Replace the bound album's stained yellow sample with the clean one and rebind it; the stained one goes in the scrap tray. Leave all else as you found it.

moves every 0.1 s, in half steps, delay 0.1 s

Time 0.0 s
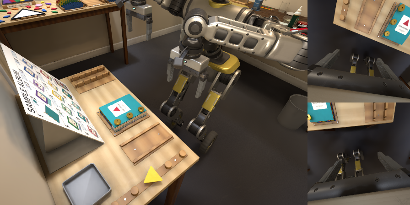C545 R487589449500600500427500569110e466545517 L529599370500600500428500569110e599557359

hold
B500500504
B500500514
B500500528
L502500499 B500500542
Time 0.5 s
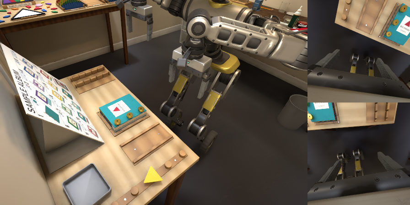C545 R488589445500600500425500566110e465545512 L533599368500600500425500566110e604557360

R501500497 B500500554
L502500499 B500500563
L502500499 B500500570
L502500499 B500500574
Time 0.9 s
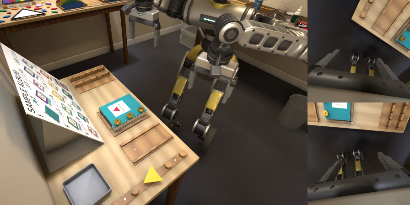C545 R496589428500600500414500551110e461545490 L554599360500600500414500552110e625557366

B500500575
B500500573
B500500569
B500500561
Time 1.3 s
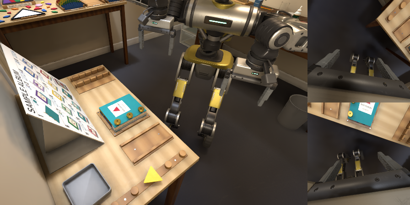C545 R509589410500600500405500532110e461545463 L581599357500600500405500532110e649557377

B500500551
B500500539
L498500501 B500500525
B501500511
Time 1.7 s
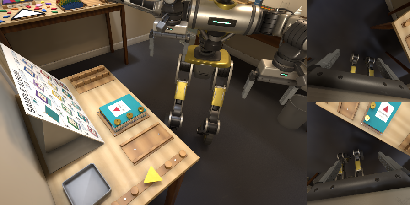C545 R518589402500600500402500520110e464545448 L595599357500600500402500520110e661557386

R498500501 L496500499 B507500502
R498500501 B520500499
B535500500
B548500501
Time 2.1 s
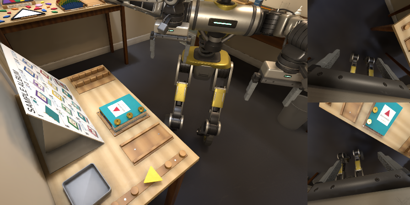C545 R516589395500600499402500519110e462545441 L594599350500600500402500520110e659557379

B556500501
B559500501
B557500501
B551500501
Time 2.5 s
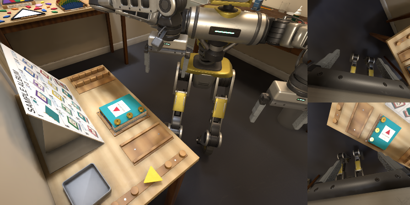C545 R512589370500600500402500519110e457545416 L589600326500600500402500519110e654557355

B540500501
B526500501
B510500499
B501500489
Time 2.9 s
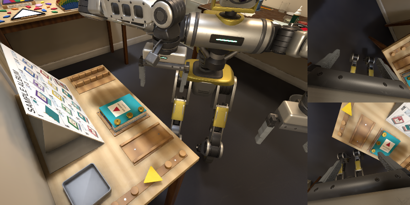C545 R509589357500600500402500519110e455545404 L587600313500600500402500519110e652557343

B498500473
R498500501 B499500459
L497500499 B500500458
R499500503 B501500469
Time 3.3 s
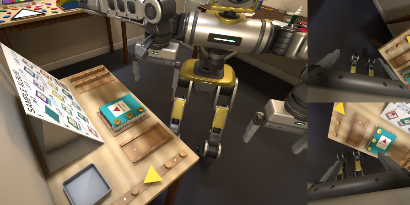C545 R502589365500600500404500529110e453545417 L575599314500600500404500529110e643557336

hold
R501500497 L504502499
hold
hold
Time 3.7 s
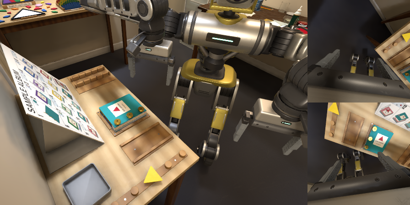C545 R501589367500600500405500531110e452545419 L573600314500600500405500531110e641557334

hold
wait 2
R500506500e500506500 L500506500e500506500
R500522500e500522500 L500522500e500522500
R500536500e500536500 L500536500e500536500
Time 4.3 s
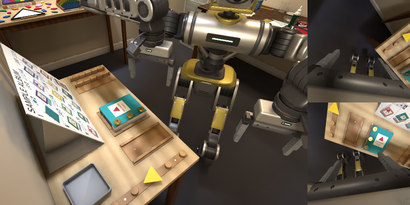C545 R501591367500600500405500531110e452547419 L573602314500600500405500531110e641559334

R500540500e500540500 L500540500e500540500
R500530500e500532500 L500530500e500532500
R500516500e500518500 L500516500
hold
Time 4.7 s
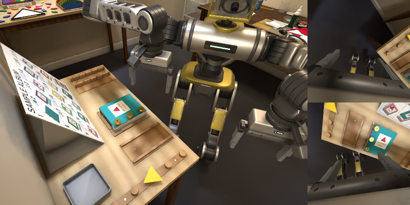C545 R500598367500600500405500531110e452554419 L573608314500600500405500531110e641566334

hold
R496502499500548500500
R491506499500598500493
R488508496500620500500e502488512
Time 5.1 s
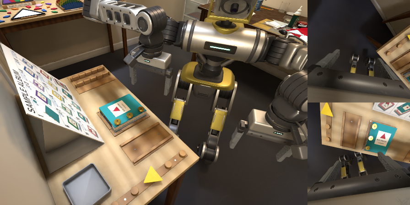C545 R500598367500600500421500561103e452553420 L573608314500600500405500531110e641566334

R483512495500620500494e501488515
R479514495500620500500e498494513
R475516494500620500492e497498514
R470520494500620500500e497500514
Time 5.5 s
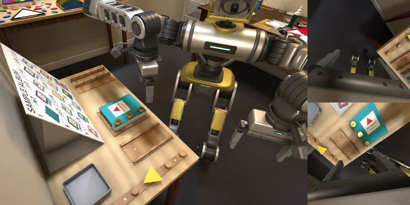C545 R495601365500600500497500600089e452551423 L572608314500600500405500531110e641566334

R468524492500620500491e495504515
R465524491500620500500e495504515
R463524492500620500490e496504512
R463524492501620502500e496504512
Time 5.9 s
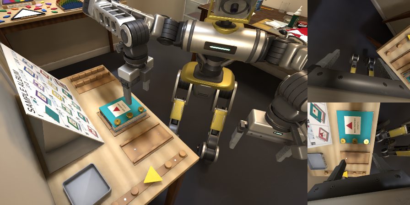C545 R488606364500600500576500565070e451552426 L573608314500600500405500531110e641566334

R463526492501620502492e497504510
R465524491500620500500e497504510
R463524492498620501491
R463524492499620503500e491518505
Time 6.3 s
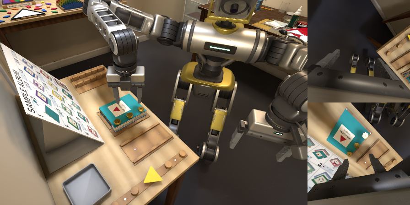C545 R480611362500600500598500482053e450553428 L573608314500600500405500531110e641566334

R466524493500618500494
R469522492500620500500
R473518495500620500495e494516502
R477516495501620502500
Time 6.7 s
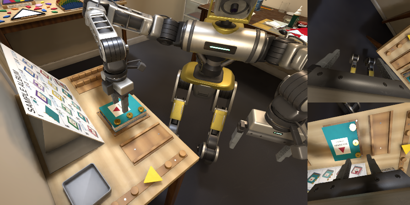C545 R473616360500600500549500413042e449557428 L573608314500600500405500531110e641566334

R482514496500620500500
R486510497500620500500
R490506497500612500500e497510499
R495504498500572500500
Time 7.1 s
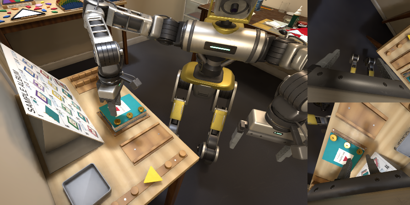C545 R470618360500600500466500406042e448559428 L573608314500600500405500531110e641566334

hold
hold
hold
hold
L496500501501498502500
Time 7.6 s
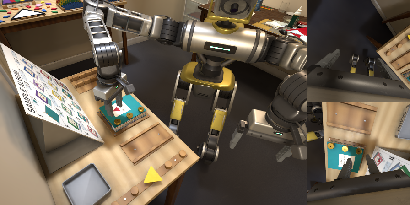C545 R470618360500600500455500411042e448559428 L573608314500600500405500531110e641566334

L493502505501496504500
L488506508504492505500
L483506512505488507500
L476508517508486510500
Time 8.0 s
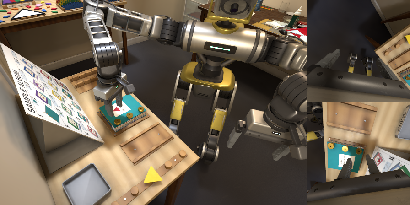C545 R470618360500600500455500411042e448559428 L570609315496600502403496525110e640567334

L471508521508482512500e497502499
L468510524511478513500e497502499
L464508530514474514500e502506499
L459508534519470517500e499512498
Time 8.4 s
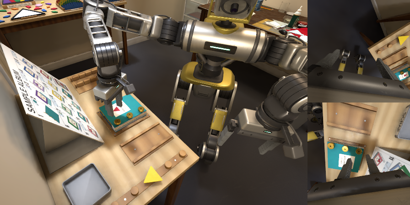C545 R470618360500600500455500411042e448559428 L563611320486599509402485509110e640568334

L456508537523468517500e499512498
L453506540525464517500
L450502545529460517500
L447498549535458515500
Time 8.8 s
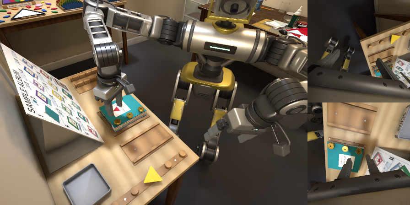C545 R470618360500600500455500411042e448559428 L553612329470593521406474479110e639571333

L448494550539456514500e499512498
L445490554545452514500
L447484555551450512500
L447480555556450508500
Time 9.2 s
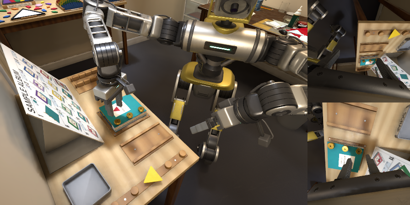C545 R470618360500600500455500411042e448559428 L542610340452580536422480441110e639574333

L447474553561448506500
L449468552569448503500
L452464549574448499500
L454460544579450495500
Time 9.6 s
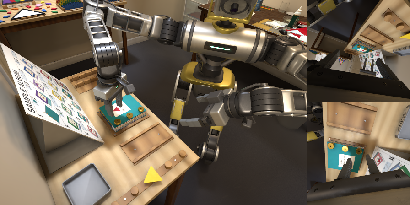C545 R470618360500600500455500411042e448559428 L531603352434558548451516414110e638579332

L457456539584452491500
L458454532590454489500
L462454524593458486500
L466456517596460485500
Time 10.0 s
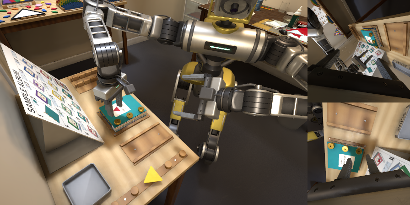C545 R470618360500600500455500411042e448559428 L522594359420531552483571432110e637583332

L469456509600462483500e501532502
L473460503604466482500e499534503
L477464495606470481500e499528503
L478470487607474479500e501524502
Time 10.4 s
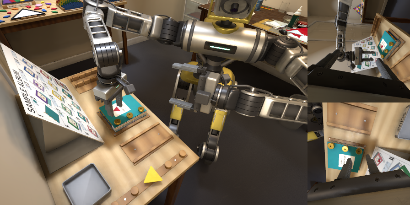C545 R470618360500600500455500411042e448559428 L515584359409502541507599509110e637589333

L481476481608476481500e499526503
L484484478608478481500e501528504
L489492474606480481500
L490498472605482484500
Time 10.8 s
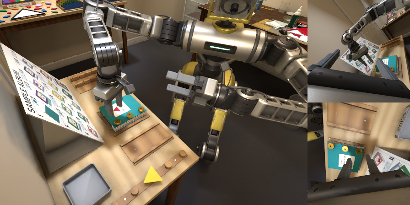C545 R470618359500600500455500411042e448559428 L512581355404490525512569572110e637594333

L492508471605482486500
L494516472602484487500e499524504
L499522473598484488500e499518504
L501526474596484489500e499518504
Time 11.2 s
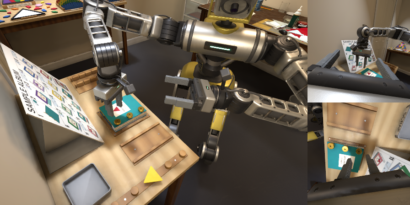C545 R470618360500600500455500411042e448559428 L511584349401489504504499600110e636599334

L503532478594484490500e499520504
L504536482588484492500e498520505
L505538483583484494500e502520506
L508540487578484493500e500516506
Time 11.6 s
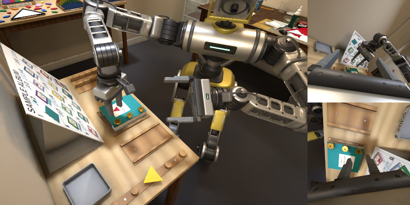C545 R470618360500600500455500411042e448559428 L512592344401498488491438578110e636603335

L509542490573484495500e498512505
L510542492566484495500e499514504
L511540494562484495500e498514505
L512536498557484494500e499512504
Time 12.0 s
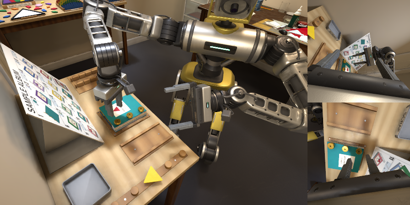C545 R470618360500600500455500411042e448559428 L514601342403511478481408536110e636606336

L511536500551484494500e499512504
L511532500544486497500e499510504
L511528500537486497500e499508503
L509526501533488497500e499508503
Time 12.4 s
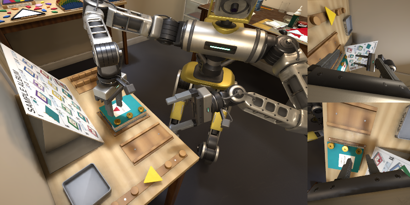C545 R470618360500600500455500411042e448559428 L517608342406522473477403501110e636608337

L508520504527490497500e499506503
L507516502521492499500e501504502
L505512502516494498500
L503510501510496499500
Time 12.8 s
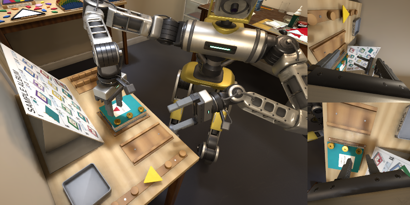C545 R470618360500600500455500411042e448559428 L518611343408528472476404483110e636609338

hold
hold
hold
R500514500500514500500
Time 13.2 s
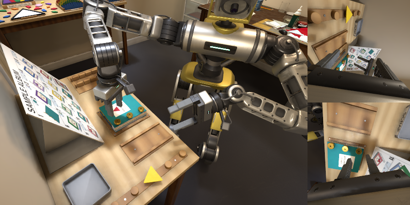C545 R470618360500600500455500411042e448559428 L518612343409529471476405481110e636610338

R500528500500526500500
R500544500500532500500
R499552498500532500500
R499550498500532500500
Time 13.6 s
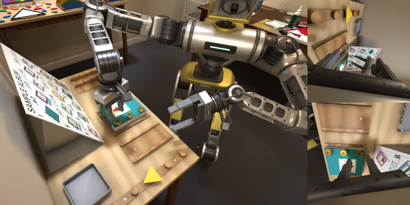C545 R470627359500600500437500422042e447562427 L518612343409529471476405481110e636610338

R499542498500530500500
R502536499500530500500
R500530500500530500500
R500518500500518500500
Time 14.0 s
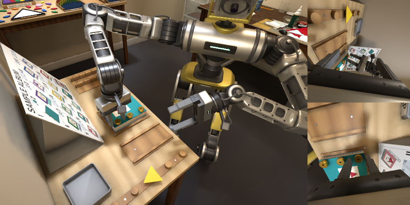C545 R470635359500600500421500438042e447564426 L518612343409529471476405481110e636610338

R500504500500506500500
R500500500
hold
R500500500500500500460
R500500500500500500460
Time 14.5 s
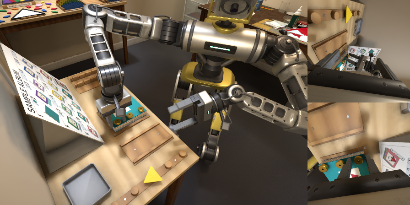C545 R470636359500600500420500440042e447564426 L518612343409529471476405481110e636610338

R500500500500500500463
hold
R500500500500492500500
R500500500500450500500
